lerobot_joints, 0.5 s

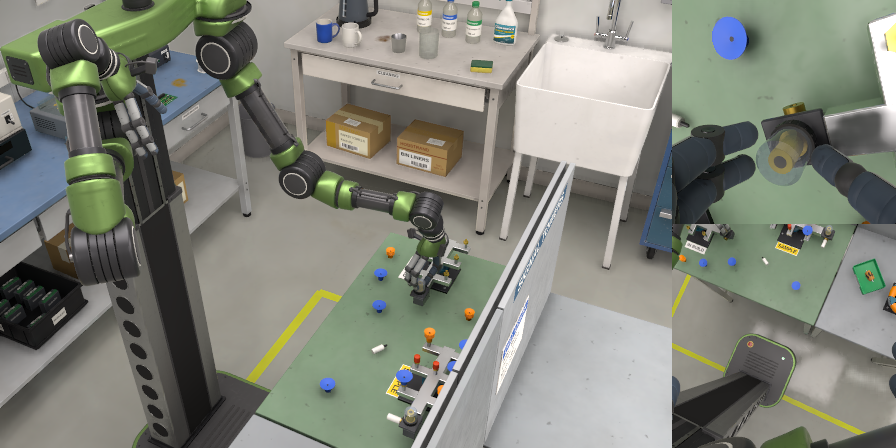R joints 48 81 143 -27 94 -6, 234 -232 1605, 32 22 -92, 47 -88 -5, 126, tips 0 -75 146, 12 74 147, -12 74 147. L joints 6 23 67 -17 -80 -118, 600 267 952, -13 -32 -94, 37 86 -34, 33, tips 0 25 144, 12 -24 146, -12 -25 146. Torso joints 812. Base. Camera 1125 -1133 2285, -39 70 -61, 88 47 -3
{"right_j1.pos": 47.6, "right_j2.pos": 81.5, "right_j3.pos": 142.9, "right_j4.pos": -27.2, "right_j5.pos": 94.3, "right_j6.pos": -6.2, "right_grip.pos": 100, "right_thumb_x.pos": 0.0, "right_thumb_y.pos": -74.8, "right_thumb_z.pos": 145.6, "right_index_x.pos": 11.5, "right_index_y.pos": 73.6, "right_index_z.pos": 146.7, "right_middle_x.pos": -11.5, "right_middle_y.pos": 73.6, "right_middle_z.pos": 146.7, "left_j1.pos": 6.2, "left_j2.pos": 22.9, "left_j3.pos": 67.2, "left_j4.pos": -17.4, "left_j5.pos": -80.3, "left_j6.pos": -118.0, "left_grip.pos": 26, "left_thumb_x.pos": 0.0, "left_thumb_y.pos": 25.4, "left_thumb_z.pos": 144.5, "left_index_x.pos": 11.5, "left_index_y.pos": -24.2, "left_index_z.pos": 145.8, "left_middle_x.pos": -11.5, "left_middle_y.pos": -24.9, "left_middle_z.pos": 146.4, "t1.pos": 812.1, "forward.pos": 0.0, "left.pos": 0.0, "turn_left.pos": 0.0}

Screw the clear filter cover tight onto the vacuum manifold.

{"right_j1.pos": 47.6, "right_j2.pos": 81.5, "right_j3.pos": 142.9, "right_j4.pos": -27.2, "right_j5.pos": 94.4, "right_j6.pos": -6.2, "right_grip.pos": 100, "right_thumb_x.pos": 0.0, "right_thumb_y.pos": -74.8, "right_thumb_z.pos": 145.6, "right_index_x.pos": 11.5, "right_index_y.pos": 73.6, "right_index_z.pos": 146.8, "right_middle_x.pos": -11.5, "right_middle_y.pos": 73.6, "right_middle_z.pos": 146.8, "left_j1.pos": 5.9, "left_j2.pos": 20.7, "left_j3.pos": 70.6, "left_j4.pos": -15.1, "left_j5.pos": -104.6, "left_j6.pos": -50.0, "left_grip.pos": 28, "left_thumb_x.pos": 0.0, "left_thumb_y.pos": 26.3, "left_thumb_z.pos": 145.0, "left_index_x.pos": 11.5, "left_index_y.pos": -25.8, "left_index_z.pos": 146.3, "left_middle_x.pos": -11.5, "left_middle_y.pos": -25.4, "left_middle_z.pos": 146.3, "t1.pos": 812.0, "forward.pos": -0.1, "left.pos": -0.1, "turn_left.pos": 0.0}
